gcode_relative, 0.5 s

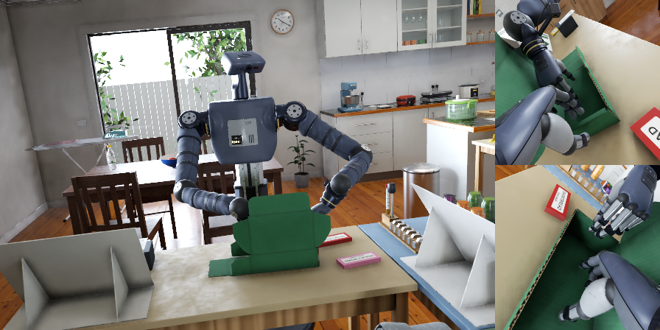R 501 94 24, 0 -1 -100, 0 100 -1, 55, tips 16 4 127, 17 103 125, 6 44 74, -10 40 66, -21 39 59. L 475 234 73, 1 -3 -100, -14 99 -3, 31, tips 14 -24 125, 24 -69 125, 6 -70 125, -10 -42 75, -21 -39 59. Base. Camera 1850 114 659, -98 -6 -21, -4 99 -9

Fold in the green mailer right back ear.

T1 G91 G1 X-4.2 Y-2.6 Z19.5 A0.0 B0.0 C0.0 S63.1
T1 M100 (thumb) -1.9 -13.4 -2.2
T1 M100 (index) -0.9 -4.4 2.4
T2 G91 G1 X1.5 Y-0.6 Z22.3 A1.5 B0.3 C0.7 S31.3
T2 M100 (ring) 0.1 0.8 -5.4
